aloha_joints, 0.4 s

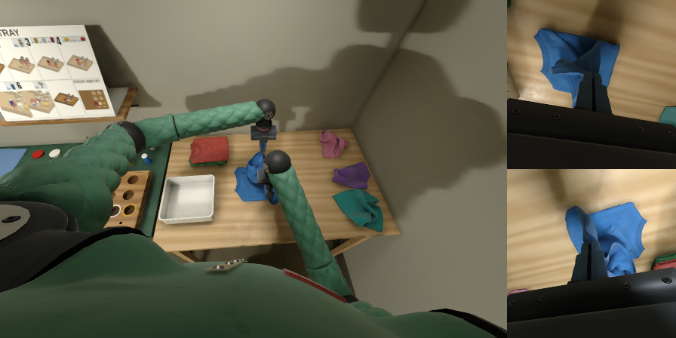R joints 5 4 -37 119 6 -111 24, 529 45 951, 12 8 -99, -26 96 5, 2. L joints 52 34 -73 96 66 -90 -107, 718 112 950, -14 -3 -99, 26 -97 -1, 2. Torso joints 932. Base. Camera 132 20 1678, 53 12 -84, 23 -97 0
[0.911, 0.601, -1.275, 1.675, 1.156, -1.570, -1.875, 0.02, 0.085, 0.077, -0.640, 2.070, 0.106, -1.934, 0.425, 0.02, 0.932, 0.000, 0.000, 0.000]

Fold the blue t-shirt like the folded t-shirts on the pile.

[0.964, 0.455, -1.302, 1.576, 1.146, -1.652, -1.828, 0.00, 0.078, 0.145, -0.507, 2.116, 0.240, -1.941, 0.351, 0.01, 0.932, 0.000, 0.000, -0.001]
